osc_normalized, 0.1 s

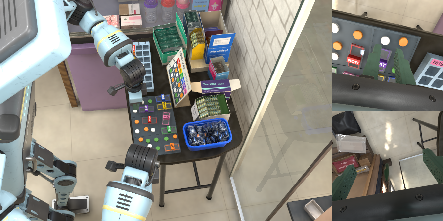R 400 -164 949, 0 0 -100, 0 100 0, 110. L 378 260 756, 1 0 -100, -10 100 0, 22. Base. Camera 415 -580 2066, 5 52 -85, 100 -6 2

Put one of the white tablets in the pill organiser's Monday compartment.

[0.000, 0.000, 0.000, 0.000, 0.000, 0.000, -1.00, -0.003, -0.005, -0.072, -0.001, 0.000, 0.005, 0.59, 0.000, 0.000, 0.000]
